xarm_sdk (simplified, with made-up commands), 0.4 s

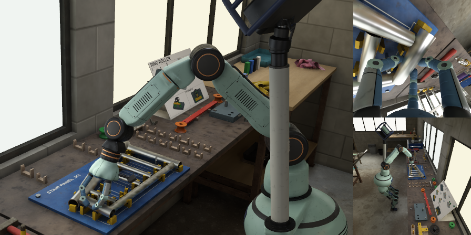R 431 402 875, 4 45 -89, -3 89 45, 30, tips 0 -29 147, 15 13 143, -15 13 143. Base. Camera -382 1378 1707, 45 -81 -38, -86 -51 7
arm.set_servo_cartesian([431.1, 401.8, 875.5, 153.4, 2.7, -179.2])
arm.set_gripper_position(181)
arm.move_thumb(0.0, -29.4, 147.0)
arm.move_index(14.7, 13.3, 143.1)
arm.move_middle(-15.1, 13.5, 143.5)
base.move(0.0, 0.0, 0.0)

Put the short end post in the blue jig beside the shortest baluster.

arm.set_servo_cartesian([431.2, 400.6, 865.7, 153.0, -0.2, -179.2])
arm.set_gripper_position(93)
arm.move_thumb(0.0, -15.7, 142.3)
arm.move_index(10.0, 5.8, 140.0)
arm.move_middle(-10.4, 5.4, 140.0)
base.move(0.1, 0.1, 0.0)
